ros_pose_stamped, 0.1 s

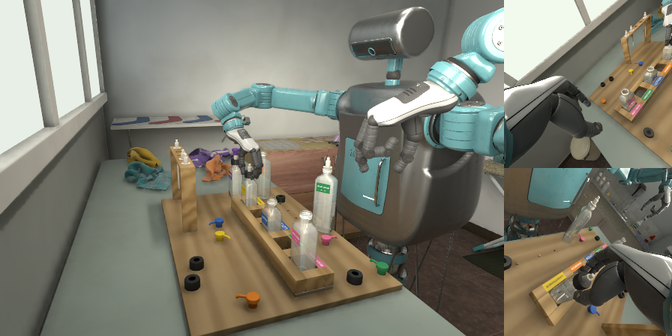R 441 -153 154, 0 1 -100, -32 95 1, 41, tips 15 19 124, 23 75 125, 6 75 125. L 386 347 312, -6 -20 -98, -95 30 0, 25, tips 15 -19 124, 15 -74 125, 7 -44 74. Base. Camera 749 745 447, -32 -90 -28, -94 33 2
right_pose: {position: {x: 0.4409, y: -0.1534, z: 0.1543}, orientation: {x: 0.160, y: -0.987, z: -0.004, w: 0.001}}
right_gripper: {position: 0.0413}
right_thumb: {thumb_x: 0.0150, thumb_y: 0.0187, thumb_z: 0.1243}
right_index: {index_x: 0.0234, index_y: 0.0749, index_z: 0.1252}
right_middle: {middle_x: 0.0060, middle_y: 0.0752, middle_z: 0.1252}
left_pose: {position: {x: 0.3862, y: 0.3468, z: 0.3121}, orientation: {x: 0.587, y: -0.803, z: 0.062, w: 0.083}}
left_gripper: {position: 0.0254}
left_thumb: {thumb_x: 0.0148, thumb_y: -0.0187, thumb_z: 0.1241}
left_index: {index_x: 0.0149, index_y: -0.0745, index_z: 0.1252}
left_middle: {middle_x: 0.0066, middle_y: -0.0437, middle_z: 0.0741}
base: {forward: 0.0000, left: 0.0000, turn_left: 0.000}

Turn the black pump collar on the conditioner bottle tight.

right_pose: {position: {x: 0.4412, y: -0.1535, z: 0.1538}, orientation: {x: 0.157, y: -0.988, z: -0.001, w: 0.001}}
right_gripper: {position: 0.0402}
right_thumb: {thumb_x: 0.0150, thumb_y: 0.0203, thumb_z: 0.1243}
right_index: {index_x: 0.0234, index_y: 0.0733, index_z: 0.1251}
right_middle: {middle_x: 0.0060, middle_y: 0.0736, middle_z: 0.1252}
left_pose: {position: {x: 0.3863, y: 0.3469, z: 0.3121}, orientation: {x: 0.587, y: -0.803, z: 0.062, w: 0.083}}
left_gripper: {position: 0.0251}
left_thumb: {thumb_x: 0.0146, thumb_y: -0.0185, thumb_z: 0.1241}
left_index: {index_x: 0.0148, index_y: -0.0743, index_z: 0.1249}
left_middle: {middle_x: 0.0066, middle_y: -0.0439, middle_z: 0.0736}
base: {forward: 0.0000, left: 0.0001, turn_left: 0.000}
